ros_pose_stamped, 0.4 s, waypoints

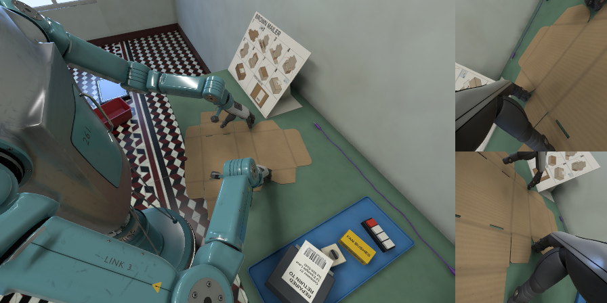R 500 -173 820, 1 -23 -97, 83 55 -12, 96, tips 15 -12 123, 21 106 124, 5 108 125. L 562 129 820, -6 22 -97, -95 28 12, 96, tips 15 12 123, 21 -106 124, 5 -108 125. Base. Camera 293 -442 1467, 22 56 -79, 92 -39 -2
right_pose: {position: {x: 0.4999, y: -0.1731, z: 0.8201}, orientation: {x: 0.466, y: 0.878, z: -0.099, w: 0.057}}
right_gripper: {position: 0.0960}
right_thumb: {thumb_x: 0.0151, thumb_y: -0.0120, thumb_z: 0.1231}
right_index: {index_x: 0.0211, index_y: 0.1061, index_z: 0.1241}
right_middle: {middle_x: 0.0045, middle_y: 0.1079, middle_z: 0.1252}
left_pose: {position: {x: 0.5624, y: 0.1285, z: 0.8199}, orientation: {x: -0.593, y: 0.797, z: 0.105, w: 0.043}}
left_gripper: {position: 0.0960}
left_thumb: {thumb_x: 0.0151, thumb_y: 0.0120, thumb_z: 0.1231}
left_index: {index_x: 0.0211, index_y: -0.1063, index_z: 0.1240}
left_middle: {middle_x: 0.0046, middle_y: -0.1080, middle_z: 0.1252}
base: {forward: 0.0000, left: 0.0000, turn_left: 0.000}

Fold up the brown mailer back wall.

right_pose: {position: {x: 0.4830, y: -0.1818, z: 0.8193}, orientation: {x: 0.416, y: 0.903, z: -0.093, w: 0.059}}
right_thumb: {thumb_x: 0.0150, thumb_y: -0.0120, thumb_z: 0.1231}
right_index: {index_x: 0.0212, index_y: 0.1056, index_z: 0.1243}
right_middle: {middle_x: 0.0045, middle_y: 0.1059, middle_z: 0.1251}
left_pose: {position: {x: 0.5138, y: 0.1239, z: 0.8194}, orientation: {x: -0.633, y: 0.765, z: 0.108, w: 0.035}}
left_index: {index_x: 0.0212, index_y: -0.1056, index_z: 0.1242}
left_middle: {middle_x: 0.0044, middle_y: -0.1067, middle_z: 0.1259}
base: {forward: -0.0001, left: -0.0002, turn_left: 0.000}
